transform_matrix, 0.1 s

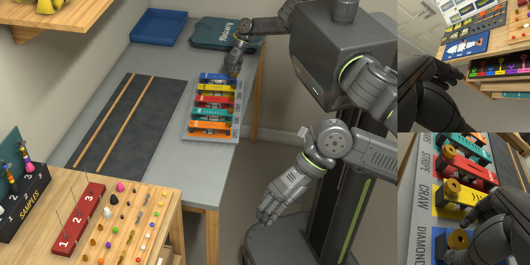R 144 -537 887, 0 0 -100, 82 57 0, 19, tips 13 18 105, 13 62 105, 5 37 62, -8 34 54, -18 33 49. L 379 389 1194, 0 0 -100, -99 -17 0, 81, tips 13 10 103, 18 -89 104, 3 -90 105, -11 -90 102, -24 -88 86. Base. Camera 698 927 1963, -19 -72 -67, -96 27 -2
right matrix: -0.566 0.825 -0.005 0.144 0.825 0.566 -0.001 -0.537 0.002 -0.005 -1.000 0.887; gripper: 0.019; thumb: 0.013 0.018 0.105; index: 0.013 0.062 0.105; middle: 0.005 0.037 0.062; ring: -0.008 0.034 0.054; little: -0.018 0.033 0.049
left matrix: 0.171 -0.985 0.000 0.379 -0.985 -0.171 0.002 0.389 -0.002 0.000 -1.000 1.194; gripper: 0.081; thumb: 0.013 0.010 0.103; index: 0.018 -0.089 0.104; middle: 0.003 -0.090 0.105; ring: -0.011 -0.090 0.102; little: -0.024 -0.088 0.086
base: 0.000 0.000 0.000

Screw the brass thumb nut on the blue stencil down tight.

right matrix: -0.901 0.435 -0.006 0.144 0.435 0.901 0.006 -0.537 0.008 0.003 -1.000 0.888; gripper: 0.013; thumb: 0.013 0.023 0.105; index: 0.013 0.059 0.105; ring: -0.009 0.034 0.055; little: -0.018 0.033 0.050
left matrix: 0.171 -0.985 -0.001 0.379 -0.985 -0.171 0.003 0.389 -0.003 0.001 -1.000 1.194
